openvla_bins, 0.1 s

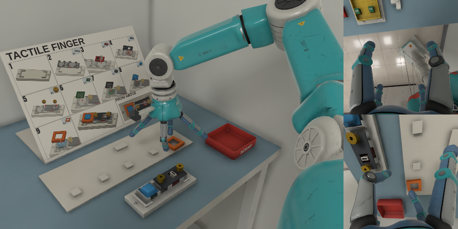R -10 64 804, 6 86 50, 14 -51 85, 55, tips 0 -35 123, 96 0 109, 0 34 123, -96 0 109. L -205 172 234, -4 86 51, 14 -50 85, 126, tips 0 73 123, 73 0 123, 0 -73 123, -73 0 123. Camera 536, 4 -86 -51

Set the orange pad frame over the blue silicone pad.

132 122 141 127 146 139 112 128 128 128 128 128 128 128 128 128 128 128 128 128 128 128 128 128 128 255 128 128 128 128 128 128 128 128 128 128 128 128
